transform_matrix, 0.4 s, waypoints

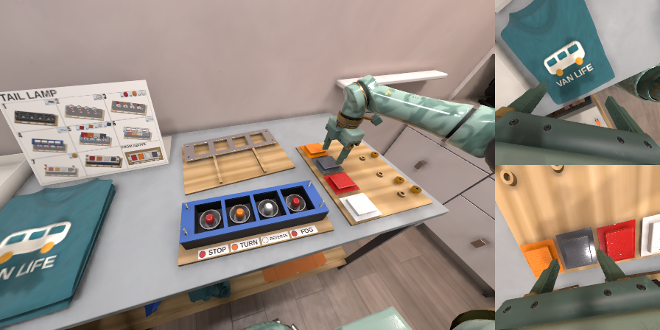R 555 -423 852, -1 0 -100, -100 0 1, 70. L 425 445 994, 0 0 -100, -66 -75 0, 110. Base. Head -14 46. Camera 203 -20 1244, 68 -17 -72, -25 -97 0
right matrix: 0.003 -1.000 -0.008 0.555 -1.000 -0.003 0.002 -0.423 -0.002 0.008 -1.000 0.852; gripper: 0.070
left matrix: 0.751 -0.660 0.003 0.425 -0.660 -0.751 0.004 0.445 0.000 -0.005 -1.000 0.994; gripper: 0.110
base: 0.000 0.000 0.000
head: -0.249 0.797

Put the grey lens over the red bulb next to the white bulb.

right matrix: 0.003 -1.000 0.001 0.554 -1.000 -0.003 -0.001 -0.422 0.001 -0.001 -1.000 0.815
left matrix: 0.751 -0.660 0.003 0.425 -0.660 -0.751 0.004 0.445 0.000 -0.005 -1.000 0.993
